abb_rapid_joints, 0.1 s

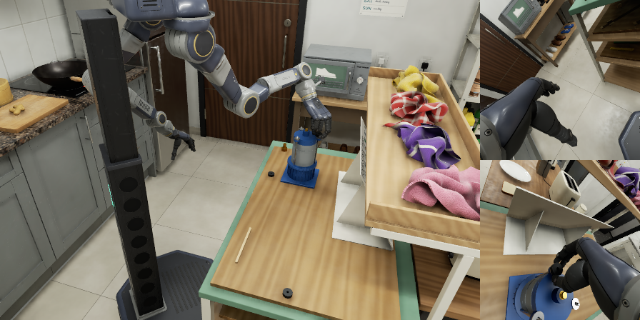R joints -20 45 4 46 -40 -94 93, 594 -165 1029, 0 0 -100, 21 -98 0, 21, tips 12 28 124, 24 64 126, 7 64 125, -10 41 62, -21 39 56. L joints 2 -39 12 80 35 -5 -26, 190 289 797, 0 0 -100, -96 -29 0, 96, tips 15 12 123, 21 -106 124, 4 -106 125, -13 -107 122, -28 -104 102. Torso joints 815. Base. Camera -230 -1092 1655, 39 75 -53, 89 -45 2
T_ROB_R: MoveAbsJ [-19.6,45.2,4.1,46.1,-40.1,-93.7,93.0], vmax, fine, tool0;
T_ROB_R: g_MoveTo 20.7;
T_ROB_R: Set_thumb [12.4,28.1,124.4];
T_ROB_R: Set_index [23.7,63.8,126.0];
T_ROB_R: Set_middle [6.5,63.9,125.4];
T_ROB_R: Set_ring [-10.0,40.8,61.9];
T_ROB_R: Set_little [-21.5,39.5,56.1];
T_ROB_L: MoveAbsJ [1.7,-39.4,12.4,79.7,35.1,-5.0,-25.7], vmax, fine, tool0;
T_ROB_L: g_MoveTo 96.0;
T_ROB_L: Set_thumb [15.0,12.0,123.1];
T_ROB_L: Set_index [21.1,-105.7,124.2];
T_ROB_L: Set_middle [4.0,-106.2,125.3];
T_ROB_L: Set_ring [-12.6,-106.9,121.5];
T_ROB_L: Set_little [-28.2,-104.4,102.2];
Set_torso [815.0];
Set_base [0.0,0.0,0.0];

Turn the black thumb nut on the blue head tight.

T_ROB_R: MoveAbsJ [-19.8,51.7,6.7,35.4,-40.8,-97.1,104.9], vmax, fine, tool0;
T_ROB_R: g_MoveTo 5.9;
T_ROB_R: Set_thumb [16.3,33.4,123.6];
T_ROB_R: Set_index [23.1,61.0,124.9];
T_ROB_R: Set_middle [6.4,61.8,124.2];
T_ROB_R: Set_ring [-10.1,41.0,61.6];
T_ROB_R: Set_little [-21.2,39.5,56.7];
Set_base [0.2,0.1,0.0];
